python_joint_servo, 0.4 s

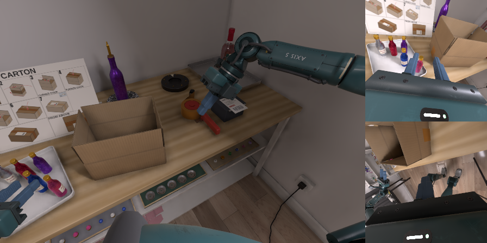R joints 85 53 -87 89 -62 73 25, 492 -185 986, -6 57 -82, 8 -82 -57, 0. L joints 36 89 -84 131 -44 -37 -61, 414 307 909, 91 -21 -37, -21 -98 4, 38. Torso joints 405. Base. Head -15 44. Camera 108 -22 1337, 70 -19 -69, -26 -97 0
right.servo_j([1.485, 0.925, -1.519, 1.561, -1.081, 1.266, 0.443])
right.gripper.move(0.000)
left.servo_j([0.625, 1.548, -1.457, 2.288, -0.761, -0.654, -1.066])
left.gripper.move(0.038)
torso.move(0.405)
base.move(0.000, 0.000, 0.000)
head.move(-0.262, 0.767)

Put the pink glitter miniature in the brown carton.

right.servo_j([1.485, 0.923, -1.520, 1.560, -1.081, 1.266, 0.443])
left.servo_j([0.573, 1.473, -1.484, 2.134, -0.992, -0.629, -0.932])
